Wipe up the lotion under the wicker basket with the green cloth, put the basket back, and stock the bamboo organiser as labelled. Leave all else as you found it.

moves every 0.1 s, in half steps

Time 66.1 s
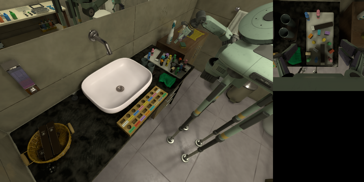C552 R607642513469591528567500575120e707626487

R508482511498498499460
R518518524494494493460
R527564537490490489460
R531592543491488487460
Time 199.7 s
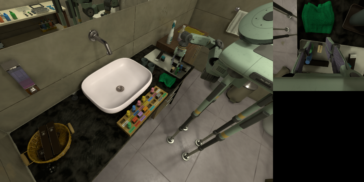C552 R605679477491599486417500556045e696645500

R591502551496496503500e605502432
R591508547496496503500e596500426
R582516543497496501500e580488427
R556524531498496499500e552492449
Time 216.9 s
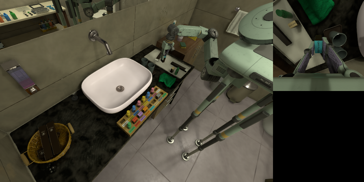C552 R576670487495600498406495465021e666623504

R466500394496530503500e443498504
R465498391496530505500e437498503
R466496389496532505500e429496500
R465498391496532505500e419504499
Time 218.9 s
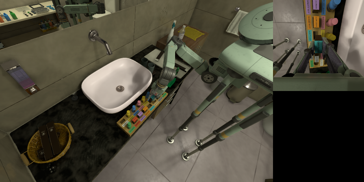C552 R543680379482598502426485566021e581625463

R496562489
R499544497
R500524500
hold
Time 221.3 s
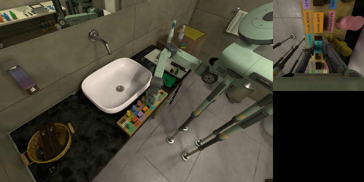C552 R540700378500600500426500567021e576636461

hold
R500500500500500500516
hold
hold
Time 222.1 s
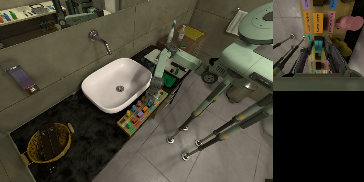C552 R540700378500600500426500567037e576636461

hold
R500484500500500500508
R500462500
R504432506
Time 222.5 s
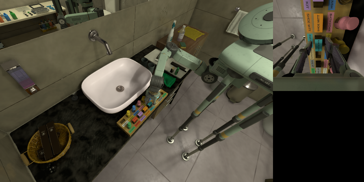C552 R540696378500600500426500567044e576635461

R511414518500498500500
R526428543498486499500
R542454566496472498500
R552478586495464497500e554520587
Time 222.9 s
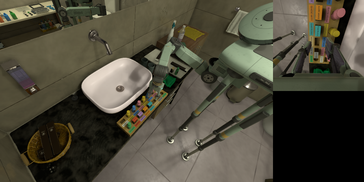C552 R546682386500600499419501559045e583629469

R556492592495464497500
R559498596495464497500
R563500598495464497500
R561500597496464498500
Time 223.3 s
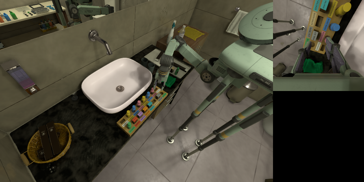C552 R558680407501600494407503536045e598636489

R561500597496464498500e599522573
R561498597495462496500e605510562
R562498595495462496500e613504555
R560500590495462497500e618502546
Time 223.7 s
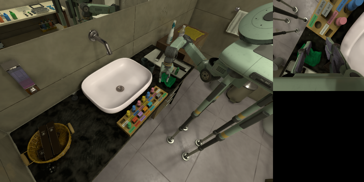C552 R571680427504600491401505509045e621639503

R561500588495462497500e621492534
R559498583495462497500e616484521
R557498577495462497500e610490514
R560498579495466497500e613488504
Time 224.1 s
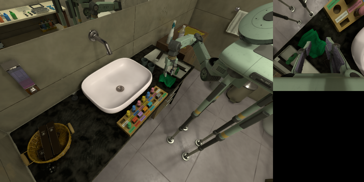C552 R583679445507599488402505481045e646638509

R567498584496470498500e625484497
R573498585496472500500e634476483
R577498580496472500500e629482474
R579498577494470499500e623482465
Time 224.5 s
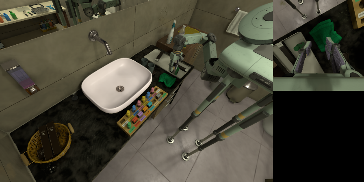C552 R599679463510599486408504460045e675634506

R578500569493466501500e611480457
R571508560493468501500e589492460
R560516550496472500500e574494464
R541526535498484499500e544502476
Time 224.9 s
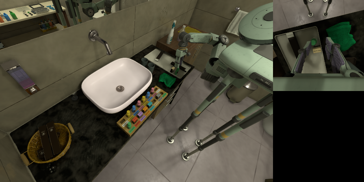C552 R614680476512598483420500440045e696632497

R522528519e520508490
R508518506e505508498
Re500502500
R498502499500498500500
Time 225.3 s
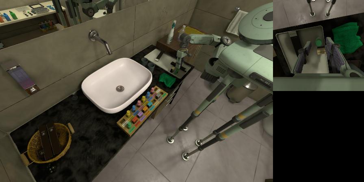C552 R617684478513598484421500439045e699634496

hold
R500500500500500500500
hold
hold
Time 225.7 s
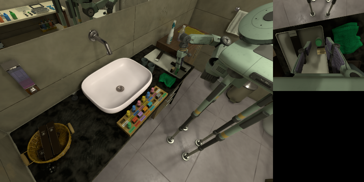C552 R617684478513598484421500438045e699634496

hold
hold
R497516501
R497534501
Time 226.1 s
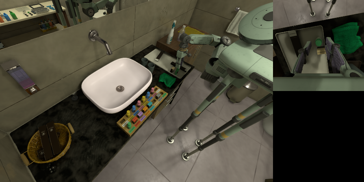C552 R617686478513598484421500438045e699635496

R497552501
R500560500
R500554500
R500542500
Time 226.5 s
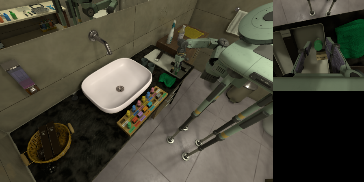C552 R617697479513598484421500438045e698641498

R500522500
R500506500
R500500500
hold
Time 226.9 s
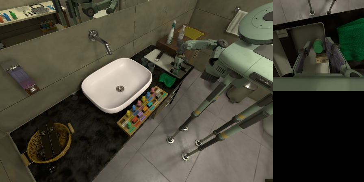C552 R617700478513598484421500438045e699642498

R500500500500500500479
hold
hold
hold
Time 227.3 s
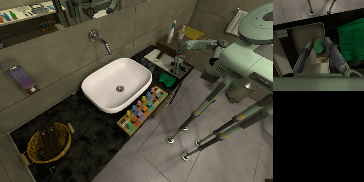C552 R617700478513598484421500438034e699642498

hold
hold
hold
R500500500500500500495
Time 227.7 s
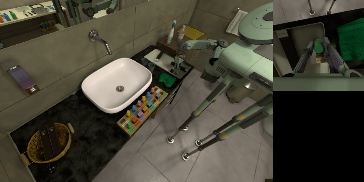C552 R617700478513598484421500438028e699642498

hold
hold
hold
hold
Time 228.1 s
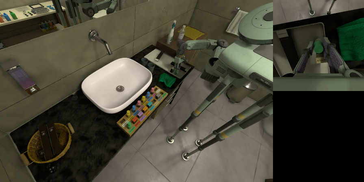C552 R617700478513598484421500438028e699642498

R500482500e499486497
R496462498e497474496
R485436489e487460500
R473420478500502500500
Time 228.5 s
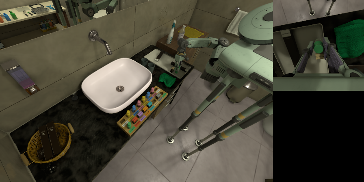C552 R615692478513598484421500438028e697637498

R463430470500512500500
R458454463500526500500
R451474457500534500500
R445486457502536501500
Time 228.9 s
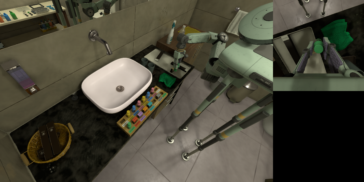C552 R606681470510598483412501452028e688627499

R441494452501538503500e447484515
R436500448501540503500e437498521
R436504444501540503500e427508523
R438506440502540501500e424504520
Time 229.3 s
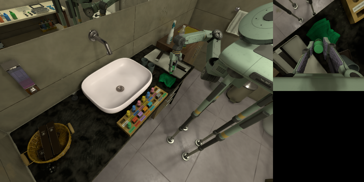C552 R593681459504598482402501479028e674625503

R442506440501538503500e425510518
R446506440501538503500e431498510
R449506430499538502500e422498506
R450508417497538501500e412504503
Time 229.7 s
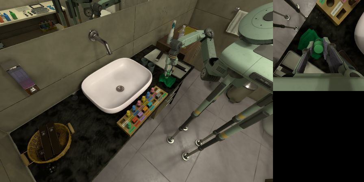C552 R581682445499598483400500508028e657625505

R456508409497538501500e404512502
R463508403497540501500e407498492
R472508409496540503500e417500488
R479510417496538503500e425502485
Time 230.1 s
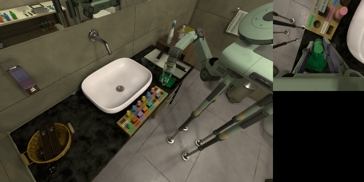C552 R573684425493598483407500536028e637625503

R484514426495532502500e425516485
R487520439497524501500e432514484
R489528457497514501500
R495530478
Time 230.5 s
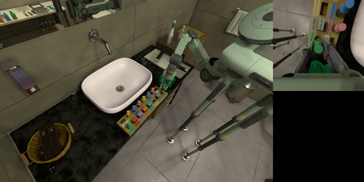C552 R570688412489598482415500552028e623627500

R498518490
hold
hold
hold
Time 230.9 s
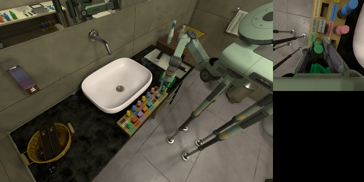C552 R569691410489598482415500552028e621627500

hold
hold
hold
R500506500
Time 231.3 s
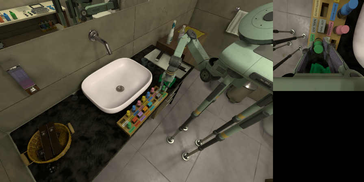C552 R569691410489598482415500552028e621627500

R500512500
R500516500
R500516500
R500518500
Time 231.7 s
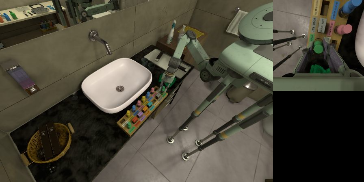C552 R569694410489598482415500552028e621628500

R500520500
R500522500
R500518500
R500510500
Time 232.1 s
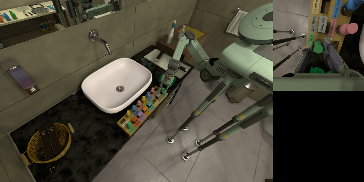C552 R569698410489598482415500552028e620630500

R500504500
hold
hold
R500500500501500498516
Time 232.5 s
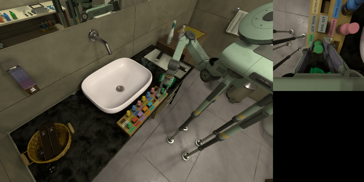C552 R569699410489598482415500552028e620630500

hold
hold
hold
R500500500
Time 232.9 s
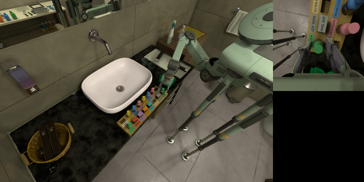C552 R569699410490598482415500552044e620630500

hold
hold
hold
R500484500500500500493
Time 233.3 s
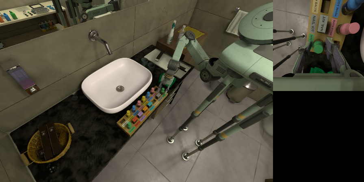C552 R569699410490598482415500552044e620630500

R501466503
R503442517
R506424538
R513430566504504497500
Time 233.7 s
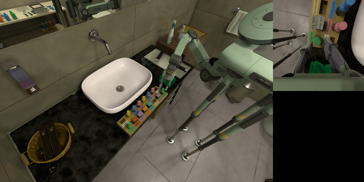C552 R570689413489598482415500552037e626626501

R519452586506508496500
R521472601507508494500
R523488606505508494500
R529498604505508494500
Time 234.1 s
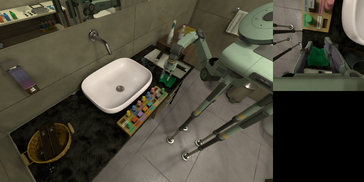C552 R575680434491599487418501557037e644628506

R533502604507506494500
R539502602507506494500
R546502601507508494500
R553500593507508494500
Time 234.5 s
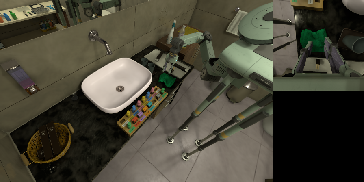C552 R583680456494599491421501561037e663633507

R561500591510508493500
R568502585510508493500
R574506579507508494500
R575514577507508494500e592504468
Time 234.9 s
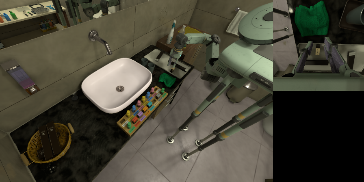C552 R595680473497600496424501565037e683637504

R566520566507508494500e581488463
R545526545e555494473
R521528521
R507520508503500499500
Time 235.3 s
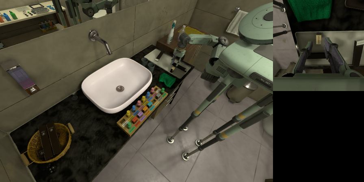C552 R607685485500600499427500569037e696637498

hold
R500500500
hold
hold
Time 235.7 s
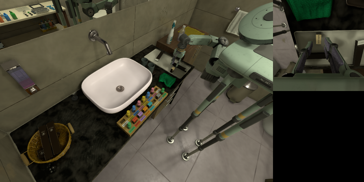C552 R607686485500600500427500569037e696637498

hold
hold
hold
R499516502500502500500
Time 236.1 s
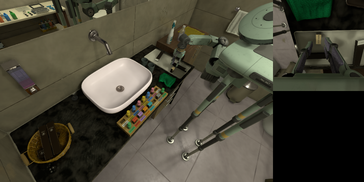C552 R607686485500600500427500569037e696637498

R499534502500504500500
R500552500
R500560500
R500554500
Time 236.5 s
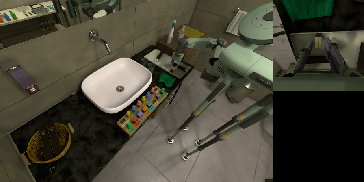C552 R607695485500600500429500570037e696641499

R500540500
R500522500
hold
hold
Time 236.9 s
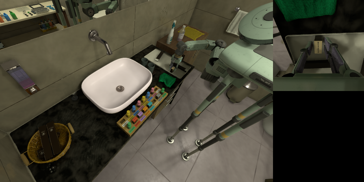C552 R607702485500600500429500570037e696644499

hold
R500500500500500500480
hold
hold
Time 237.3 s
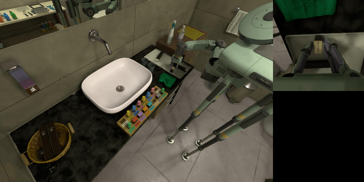C552 R607702485500600500429500570033e696644499

hold
hold
hold
hold
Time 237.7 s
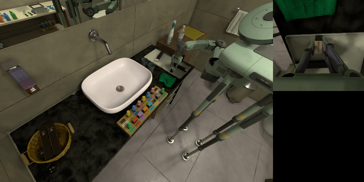C552 R607702485500600500429500570021e696644499

R500500500500500500495
hold
hold
hold
